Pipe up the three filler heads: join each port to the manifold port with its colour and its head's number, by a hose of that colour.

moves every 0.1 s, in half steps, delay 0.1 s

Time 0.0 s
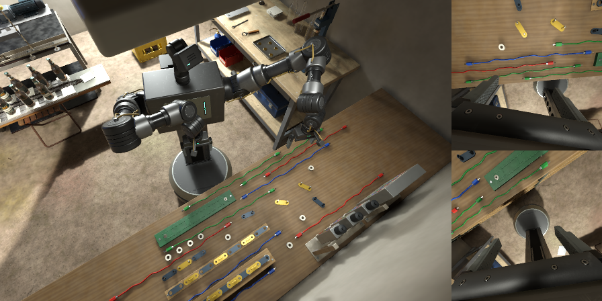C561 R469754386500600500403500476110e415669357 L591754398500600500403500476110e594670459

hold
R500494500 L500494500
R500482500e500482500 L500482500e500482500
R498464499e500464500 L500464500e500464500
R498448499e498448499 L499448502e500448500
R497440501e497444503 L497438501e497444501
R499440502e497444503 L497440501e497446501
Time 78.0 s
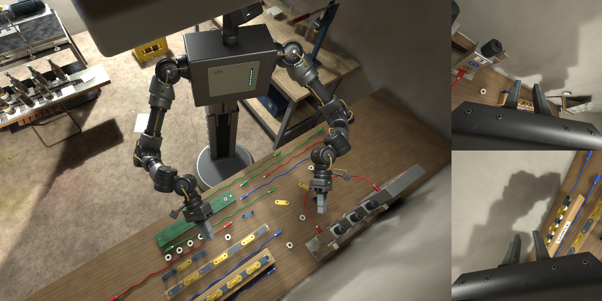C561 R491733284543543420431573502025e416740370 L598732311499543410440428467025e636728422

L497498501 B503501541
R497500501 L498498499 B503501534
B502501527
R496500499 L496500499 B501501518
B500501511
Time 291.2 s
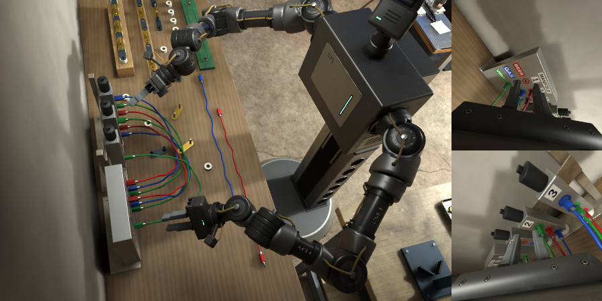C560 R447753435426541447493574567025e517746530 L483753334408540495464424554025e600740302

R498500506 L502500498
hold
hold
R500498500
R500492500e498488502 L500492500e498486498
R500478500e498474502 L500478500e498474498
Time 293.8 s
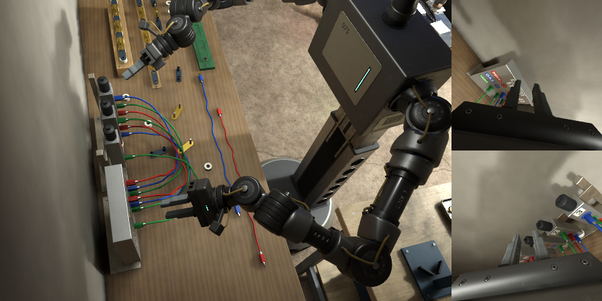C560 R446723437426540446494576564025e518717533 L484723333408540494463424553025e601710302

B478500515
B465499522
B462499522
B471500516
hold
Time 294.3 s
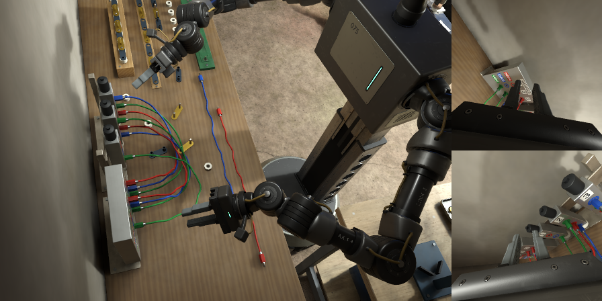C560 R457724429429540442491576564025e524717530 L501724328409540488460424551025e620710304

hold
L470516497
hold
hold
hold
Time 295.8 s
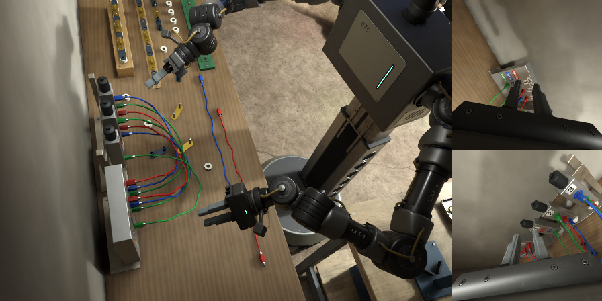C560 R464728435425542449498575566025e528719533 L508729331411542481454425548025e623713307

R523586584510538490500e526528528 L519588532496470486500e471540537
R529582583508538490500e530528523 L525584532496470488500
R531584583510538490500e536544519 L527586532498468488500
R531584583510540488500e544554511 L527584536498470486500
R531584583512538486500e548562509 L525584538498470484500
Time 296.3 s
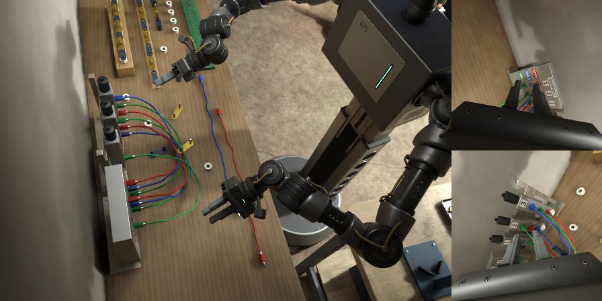C560 R469748454418551476524570568025e536727539 L512749338423550460437432537025e617722316

R533582583512538486500e550556507 L527582538498472482500
R537582581512536486500e546548507 L531582537498472480500
R541578581512536484500e546546505 L533578537500472480500
R543576579514536482500 L535576539500472478500
R545574579514534480500 L537574539502474478500
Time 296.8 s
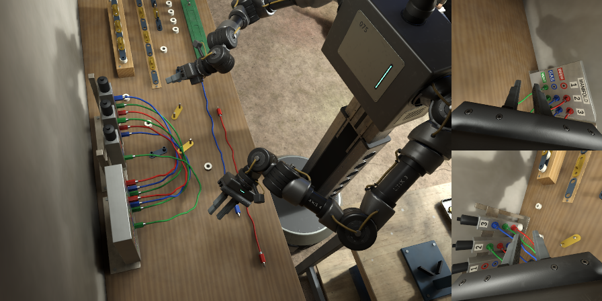C560 R477768473422562505551559562025e547739542 L519768347442559443421443521025e610734330

R545574577516534480500 L539574541502476476500
R547570575516532480500 L541570541504476476500
R549568573516532478500 L541570543504476474500
R551566571514532476500 L541566543504476474500
R553564571514530476500 L543564543504476474500
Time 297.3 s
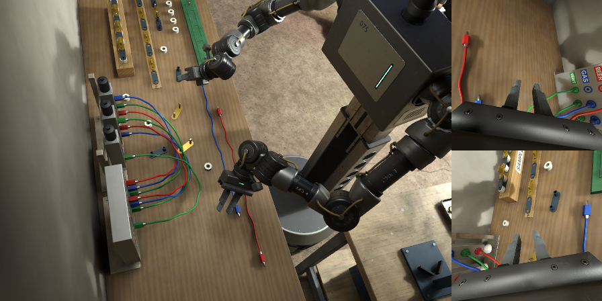C560 R488785491438571532575542551025e559749541 L528785356467569435409459503025e608745346

R553562569516530476500 L543562543506476474500
R553562569516530476500 L543564543506476474500
R553562567516530476500 L543562545506478474500
R549558563514528478500 L541558541504480476500
R541546549510522484500 L533544533504484480500
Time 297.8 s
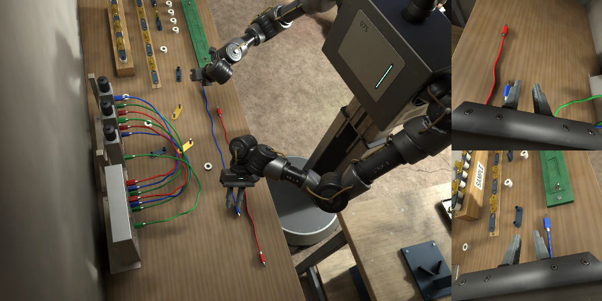C560 R500799507463576553592521534025e568756539 L538800366495575434403479484025e606751363

R529530533508514488500 L522532524502488486500
R514514518504508494500 L512516512
L504506504
hold
hold
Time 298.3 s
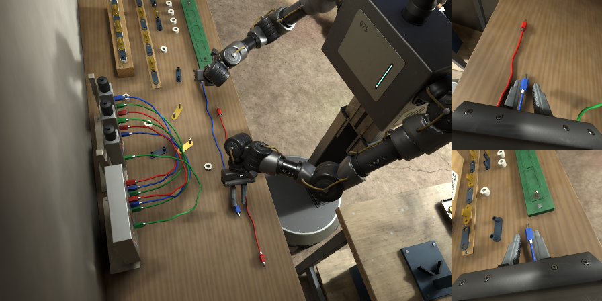C560 R506806515477576560596510524025e571758538 L543807371508576435404490476025e605752371

hold
hold
hold
hold
R496518510504500490500 L502518490504500490500
R494536518506500482500 L502536482508500480500
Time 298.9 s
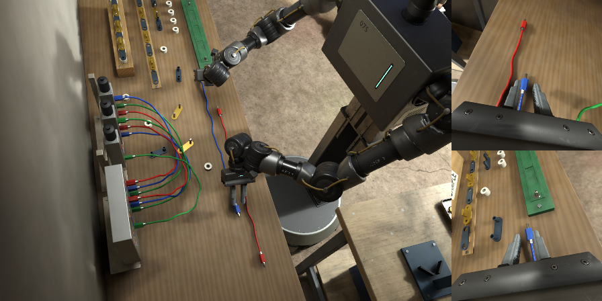C560 R506806515477576560596510524025e571758538 L542807371508576435404489476025e605752371

R494550518504500482500 L502548484506500480500
R496546510502500490500 L500544492504500490500
R500530504 L502530498
hold
hold
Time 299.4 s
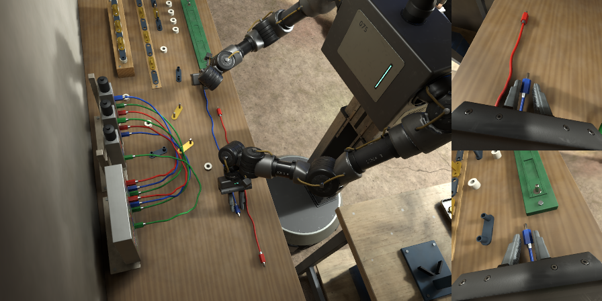C560 R505815518484576563597500524025e570758535 L542815369516577438403500475025e602750374

hold
R500500500500500500475 L500500500500500500475
hold
hold
hold
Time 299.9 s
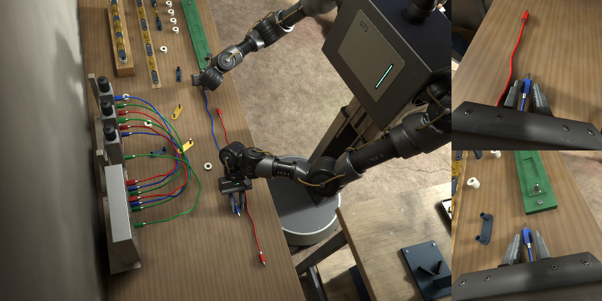C560 R506815518484576563597500524020e570758535 L543816369516577438403500475021e602750374

hold
hold
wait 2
R500470500498500502500 L500472500498500502500
R498440498498500506500 L498440502498500506500
R496412492496498512500 L494414500496502512500
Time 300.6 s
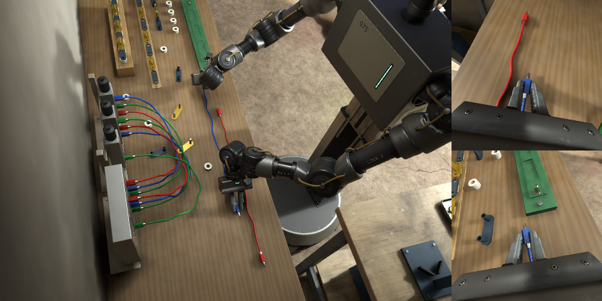C560 R505813518483577562597501524016e570759535 L543813369515577437403499475016e603751374

R492406486496496514500e504500510 L492406496496504514500
R477406470492492518500 L482406484494508518500
R463414453490486520500 L470412473494510522500
R451420435488480524500 L457420461494514526500
R443426427486474524500 L451426455497518528500
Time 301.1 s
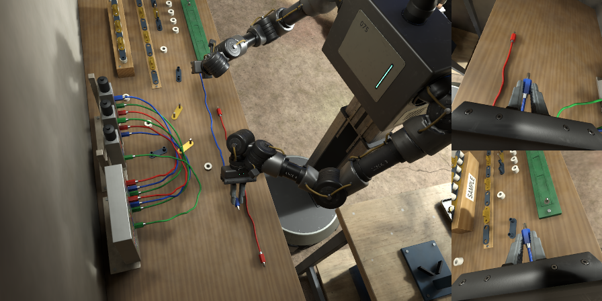C560 R501792511469577556594516530016e570758537 L539792366501576435403484481016e605751365

R441434421484472526500 L449432451497522528500
R441438419482470526500 L451438451495522530500
R443442417482470526500 L451440451495522530500
R441442417484470524500 L453444453497522528500
R443444417484470524500 L453442453498522526500
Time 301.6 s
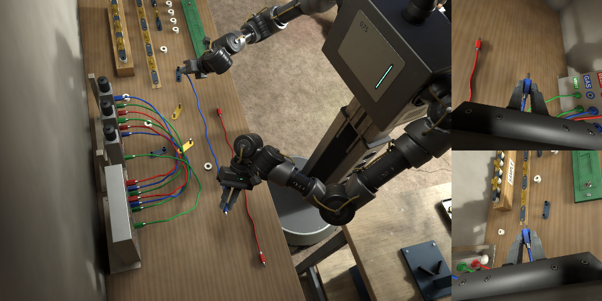C560 R487777493443574536579539547016e561754535 L527777355472570434408462498016e606745350

R446442415484468524500 L457442453498522526500
R454440415484468522500 L461440455499522528500
R458438415484466522500 L465438459498524526500
R462436413484466520500 L469436461498524526500
R464436413484466520500 L473436462498524524500
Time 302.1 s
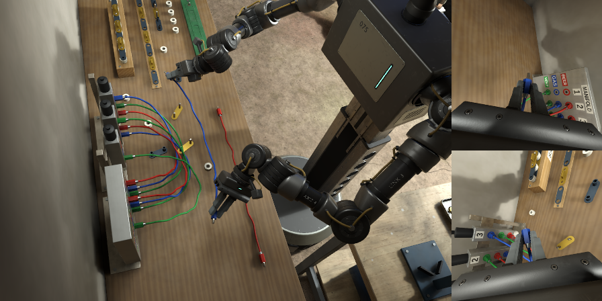C560 R475763473424564511557558558016e550746534 L517763345447561441419444515016e609737334

R468434413484466520500 L477436464500526524500
R474434414484464518500e450442507 L479434466500526522500
R480432416486464518500e456444505 L485434468500526522500
R484432416486462516500e462452501 L487432470500526522500
R486432416486462516500e468458497 L492432472502526520500
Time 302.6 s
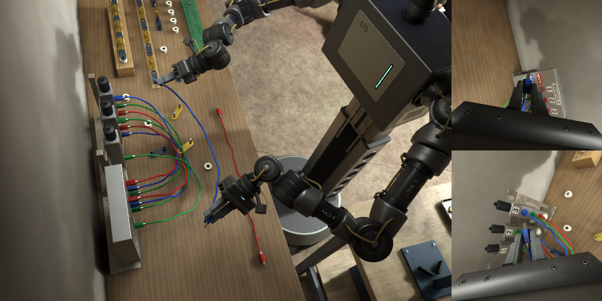C560 R469748453416551482530571563016e539734535 L512748337426549454435430530016e616727320

R486430414486462516500e472464493 L492430474502528520500
R488432416486464516500e476470486 L492432474502528520500
R489434420488466516500 L494434474502526520500e541460457
R493446436490472514500 L496446478500520516500
R495460454492480510500 L498460484500514512500
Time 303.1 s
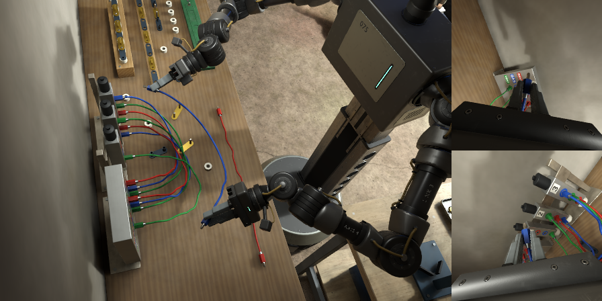C560 R466732434419537454502580560016e532726532 L511733331411537472454421540016e625718309

R498480478 L498480494
R498492492498496502500
hold
hold
hold
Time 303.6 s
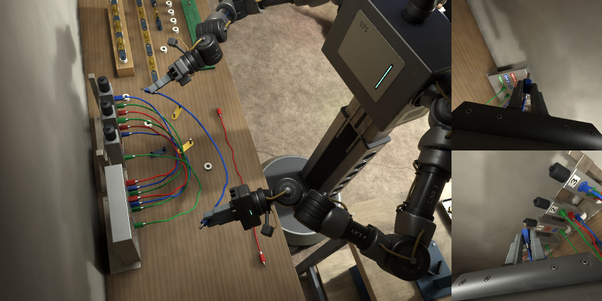C560 R465729429422533448496581558016e531725530 L510729329409533476459419542016e628715306

hold
hold
L502502500
hold
hold
hold
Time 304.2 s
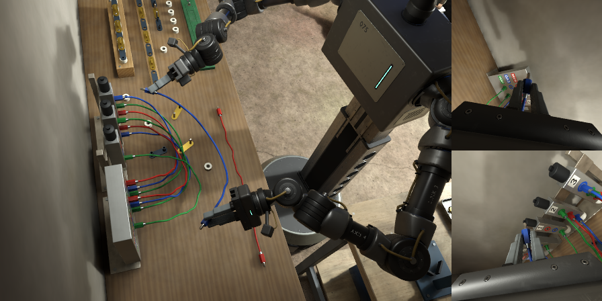C560 R465729429422533448496581558016e531725530 L510729329409533476459419542016e629716306

B501500499
B510500489
B524499473
R494502500 L492502498 B536498455
L482508500 B538498448
R484510506 B529498460
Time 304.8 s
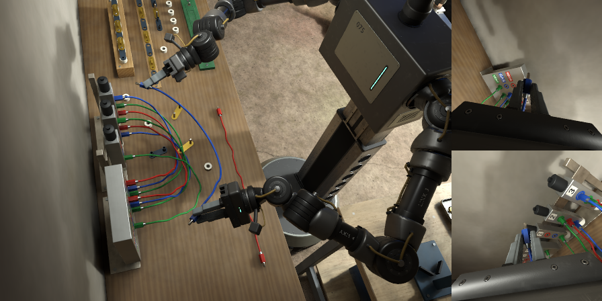C560 R459728435419533452498581559016e528725533 L499728333408533481462419544016e614716304

hold
R520488504 L520488502
R534480499 L536484499
R534482497
hold
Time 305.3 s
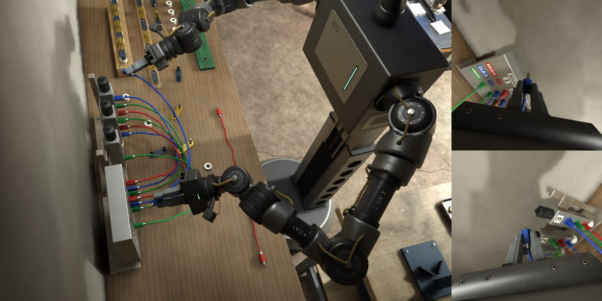C560 R447730447416534458504581558016e528725541 L479730342407534487464419547016e597715304

hold
hold
hold
hold
hold
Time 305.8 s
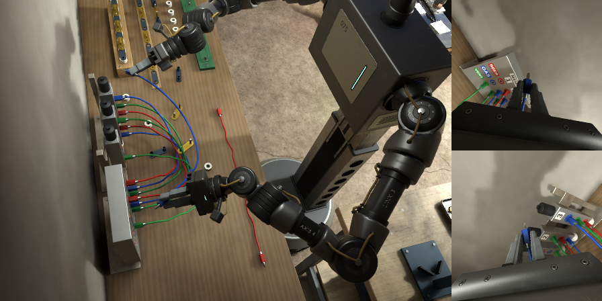C560 R448730446416534458503581558016e527725538 L481730341407534487464419547016e597716304

hold
R506496502 L506496502 B500500500
hold
hold
hold
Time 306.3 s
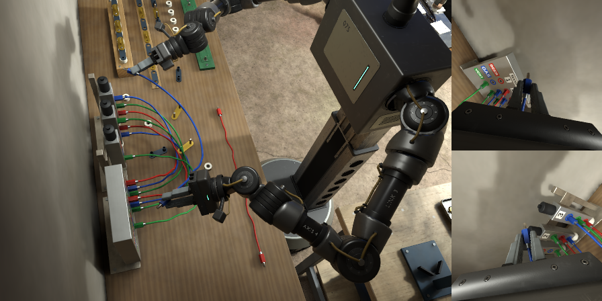C560 R450728446416533458503581558016e527725538 L483729341407533487465419547016e597716304

hold
hold
hold
hold
hold
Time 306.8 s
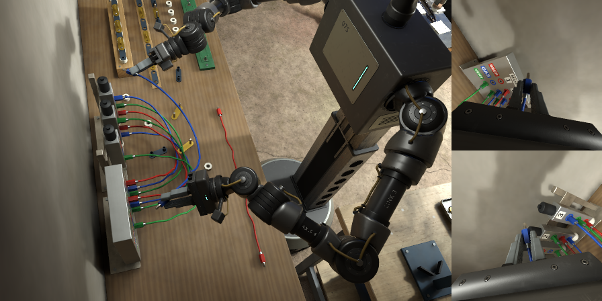C560 R450728446416533458503581558016e527725538 L482729341407533487465419547016e597716304

hold
hold
hold
hold
hold
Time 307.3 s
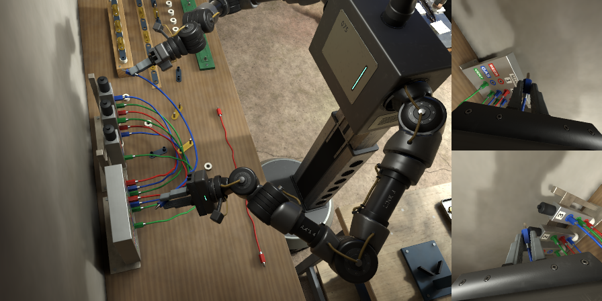C560 R449729446416533458503581558016e527725538 L482729341407533487464419547016e597716304

hold
hold
hold
hold
hold
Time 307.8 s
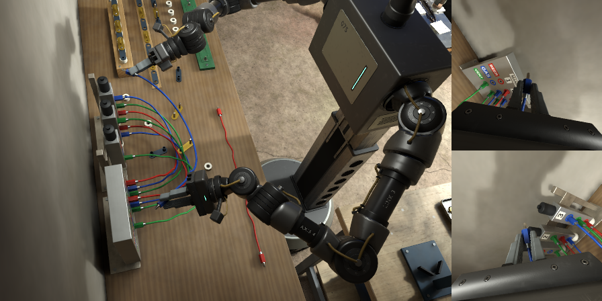C560 R449729446416533458503581558016e527725538 L482729341407533487464419547016e597716304

hold
hold
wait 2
R510500476508494498500 L496500504494508494500
R517502448516486496500 L492500506488516488500
R525502422524480496500 L488500506482524482500
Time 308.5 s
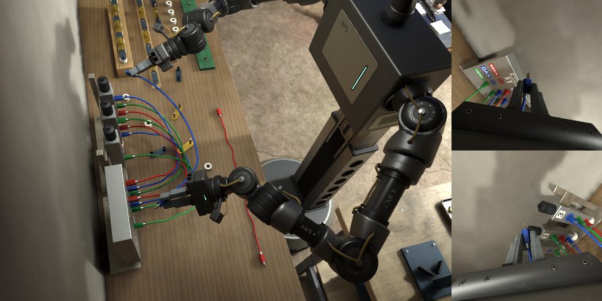C560 R450729444417535457502580560016e526725538 L482729342407535488464421549016e597715304

R526504414528478493500e463478427 L486506504482526480500
R526508412530478493500e461472419 L486508504480528478500
R527512418530478491500 L486514506482528476500
R523524428528478490500 L488524506482526476500
R519536436528478488500 L486536508484526474500
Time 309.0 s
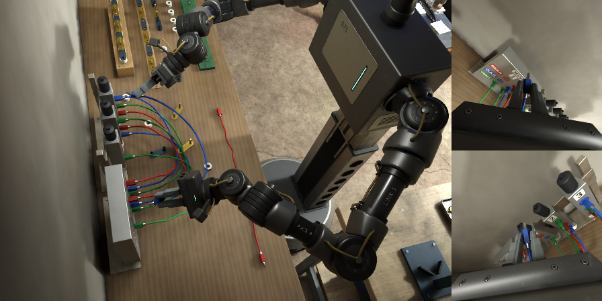C560 R456731425427549452494565576016e518721521 L478731343413549501465435568016e591708304

R511554446528480486500 L486552506484524472500
R505568454528480484500 L486566504485524470500
R499586466528482480500e491484446 L486584504487522470500
R494596478526482480500 L486594502487522468500
R492606486524484478500 L484604504489520468500e447496545
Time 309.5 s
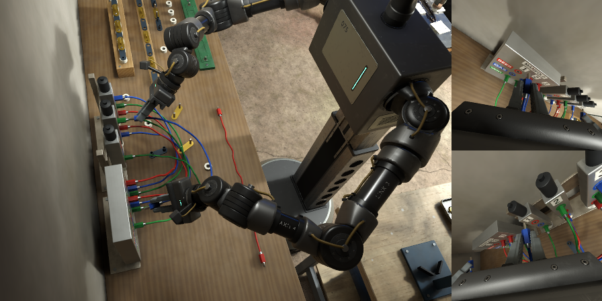C560 R457746413442568455488548587016e515717505 L475746344427567510467452581016e583704308

R490606490524486480500 L484604504489518470500e445498551
R490596490520488482500 L484594506492514474500
R490582490516490486500 L488582504494512480500
R492572488510494490500 L488572506496508486500
R492564486508496494500 L486566508498504490500
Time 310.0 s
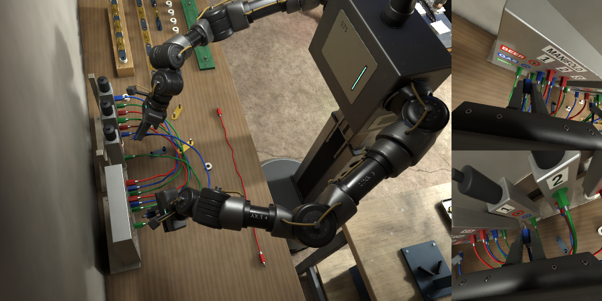C560 R455768411458582461485536592016e515716493 L471768345444582514470464588016e571704320

R492560482 L484560510498502494500
R492550484 L484550510
R494532490 L490532508
R498514496
L500500500
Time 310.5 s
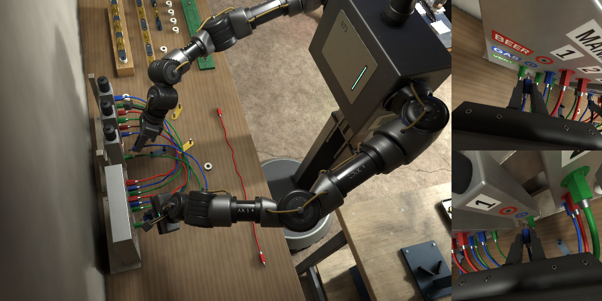C560 R453780407460584463484533593016e517717485 L468780347447584514470466589016e565708330

hold
hold
hold
hold
hold
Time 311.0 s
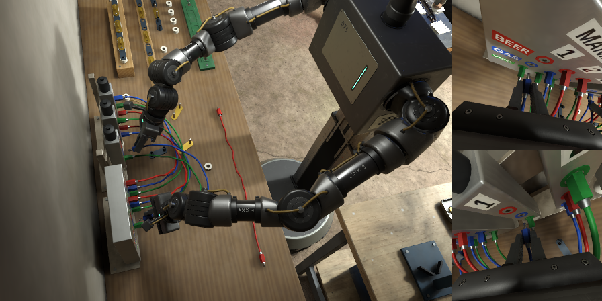C560 R453780407460584463484533593016e517717485 L468780347447584514470466589016e565708330

hold
R502498500
R500498500500500502500 L500500500500500502500
R492502498496500512500 L494504498496500514500
R486506496492498526500 L486506494492502526500
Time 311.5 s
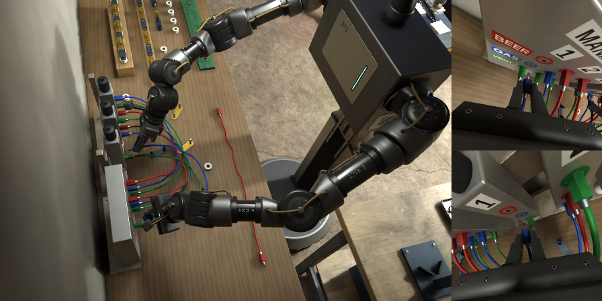C560 R453780407459583463484533593016e517717485 L468780347446583514470466589016e565708330

R484508494491498530500 L484508492493502532500
R486502494493500528500 L484502494493500528500
R484500496494502518500e502508512 L488502496496500518500
R486502496 L486500498498500508500
R480500496 L482502494
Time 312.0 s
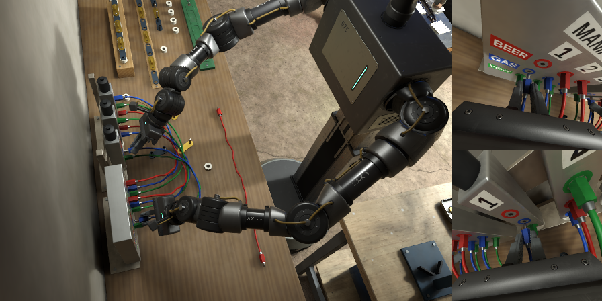C560 R449781406444572459477534591016e519723491 L465781346431572510477466591016e571715325

R478502494 L478502494
R482500496 L484500496
L490500496
R490500498500500502500 L490500496500498502500
hold
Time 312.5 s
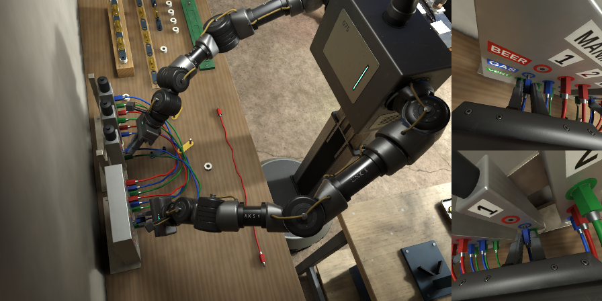C560 R447781406445572459477534591016e519722488 L462781345432572510478466591016e569715329

hold
hold
R482502496 L482500492
R472504495498502502500 L472502491498498504500
R464506495 L464504489
R458506495498504504500 L462504487498496506500
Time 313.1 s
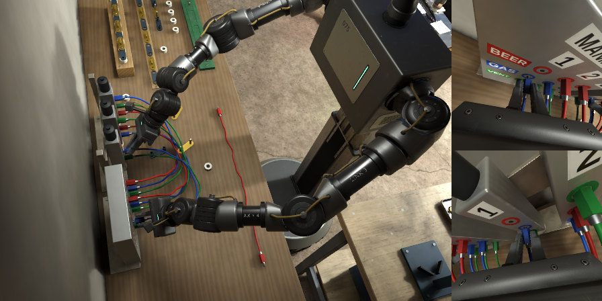C560 R446781405444572458476534591016e519721487 L461781345431572510478466591016e568715330

R450508493 L454506485
R444510491498506506500 L448506483500494506500
L450506483
L458506485
R466506495498504504500 L470504489500496504500
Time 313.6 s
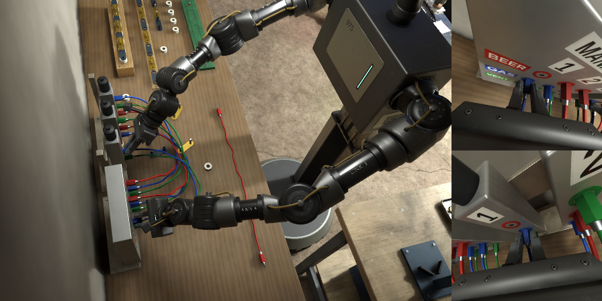C560 R445781405444572458476534591016e519720482 L460781345431572510477466591016e564714336

R480504496500502502500 L484502492500498504500e517498470
R492500498 L498500498500500502500
R502498498500500500500 L508498500500500500500
R504498500 L508498502
hold
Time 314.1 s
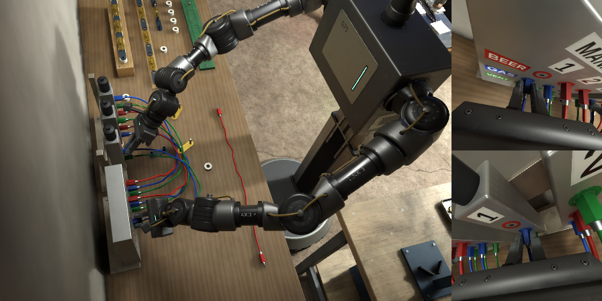C560 R445781405444572459476534591016e519721487 L460781345431572510478466591016e568714329

hold
hold
R502498500500500500510 L506498502500500500510
R502498500500500500509 L508498502500500500509
hold
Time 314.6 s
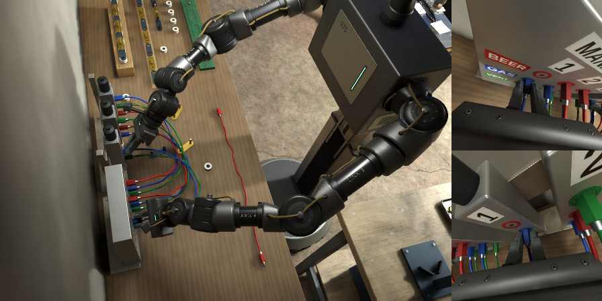C560 R445781405444572459476534591016e519722487 L460781345431572510478466591017e568714329

hold
R510492506 L510492500
R528480517 L528480499
R543456529498500502500e491504570 L546456497500498502500
R551430535496502504500 L556432493500498506500
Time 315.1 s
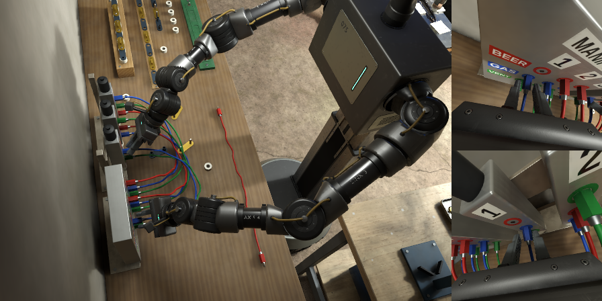C560 R447780406444572459476534591025e519722490 L463780344431572510477466591025e571714326

R547410535492506510500 L554410491502492514500
R537400529484510518500 L546400491504486524500
R525404538480516522500e505506578 L540404495507478530500e567498443
R517414556476520520500e508504586 L538414497511472530500
R509434582476522514500e514504596 L542434503512470526500
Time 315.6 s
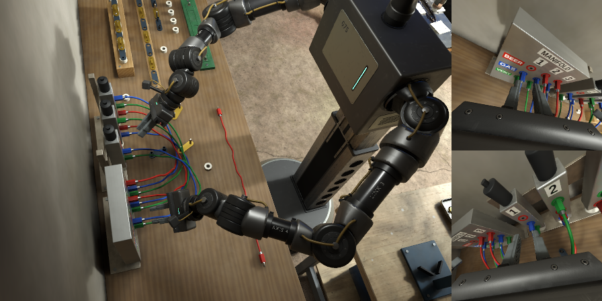C560 R457760414435562456478539589025e518723508 L474760343422562505475461588025e585712310

R504458606478522508500e522506606 L546456505514470518500
R496474620482522502500e528504608 L548474507514472512500
R494488626484520498500e532500607 L546486507516474508500
R494494610486516496500e532496591 L540496507514478504500
R496498584490512496500e525494570 L530498503510484502500
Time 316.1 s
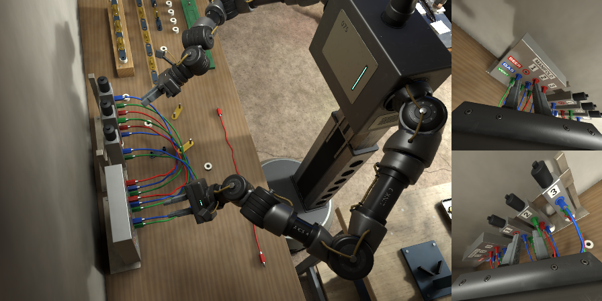C560 R458750437424551460491552585025e523724532 L485750344414551492462448576025e595715305

R497498552494508498500 L518498502506490502500
R498500526 L508500500
R498502508498502500500
hold
hold
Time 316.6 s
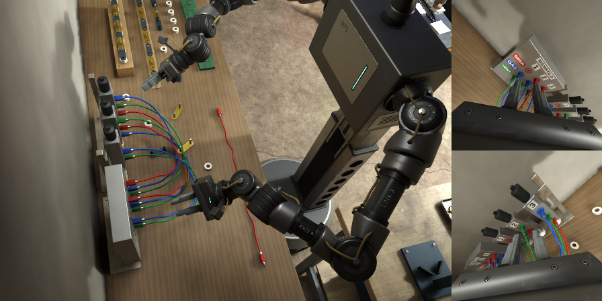C560 R457750449423550462496557582025e527723542 L489750344414550488457443570025e597716304

hold
hold
L500498502
L500498502
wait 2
B500500499
B495500489
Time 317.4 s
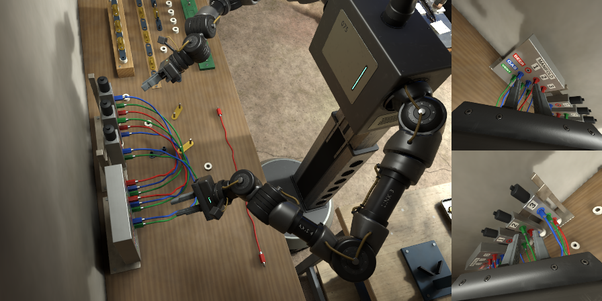C560 R457750449423550462497557582025e527723542 L489750345414550488457443570025e597716305

B488500471
R504498504 L500498506 B480501452
R506494510500500500500 B477501442
R506496512 B476501441
B480501452
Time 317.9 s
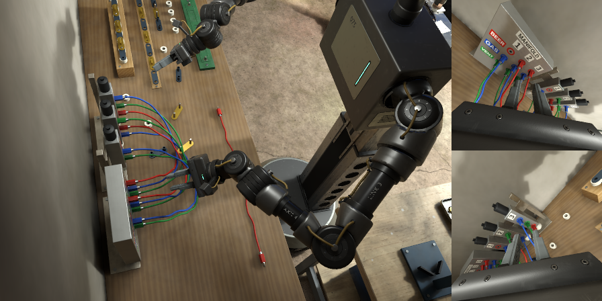C560 R467750476418551473508557582025e545723555 L484750368414550500467443575025e587717312

B486500468
R496502488
R494502486 L496506488
hold
hold
